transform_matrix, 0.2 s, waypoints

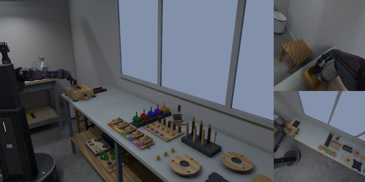R 648 -354 71, 0 0 -100, 82 -57 0, 10, tips 5 23 104, 20 53 105, 6 37 59, -8 35 52, -18 34 47. Base. Camera -1639 -1030 732, 95 -3 -31, -4 -100 -2
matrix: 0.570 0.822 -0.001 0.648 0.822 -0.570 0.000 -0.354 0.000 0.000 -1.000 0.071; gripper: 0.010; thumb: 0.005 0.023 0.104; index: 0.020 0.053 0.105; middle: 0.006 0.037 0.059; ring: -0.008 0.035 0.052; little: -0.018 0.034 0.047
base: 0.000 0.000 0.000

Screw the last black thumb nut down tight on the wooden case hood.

matrix: 0.570 0.821 -0.001 0.647 0.821 -0.570 0.000 -0.354 -0.001 -0.001 -1.000 0.071; gripper: 0.000; thumb: 0.017 0.039 0.099; index: 0.016 0.039 0.099; ring: -0.008 0.035 0.051
